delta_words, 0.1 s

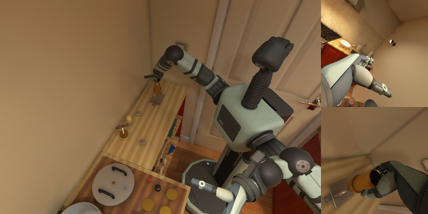R -27 901 1039, -1 100 0, -1 0 100, 57, tips 13 4 104, 18 74 105, 4 74 105, -11 74 102. L 76 447 110, -99 -1 11, 11 -5 99, 81, tips 13 10 103, 18 -89 104, 3 -89 105, -11 -90 102. Base. Camera 1078, 0 75 66, 100 0 0

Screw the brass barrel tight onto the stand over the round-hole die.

R away 1 ccw 25 close 1t500500500i500500500m500501500r500500500 L away 1 tipaway 0 B500500500
